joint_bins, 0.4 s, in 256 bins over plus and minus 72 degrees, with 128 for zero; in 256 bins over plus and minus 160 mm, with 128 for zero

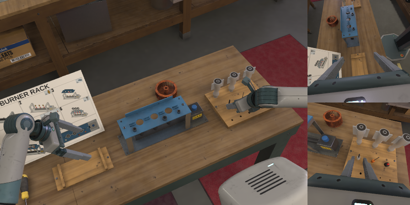R joints 79 70 -93 124 -131 60 61, 613 -364 71, 58 6 -81, 9 -100 0, 34. L joints 72 54 -55 89 108 -91 125, 632 296 197, 0 -56 -83, -100 0 0, 120. Torso joints 656. Base. Camera -32 235 1162, 58 -21 -78, -41 -91 -6

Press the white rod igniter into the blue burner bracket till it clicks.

124 124 128 121 125 124 128 68 128 128 128 128 128 128 128 239 128 128 128 128
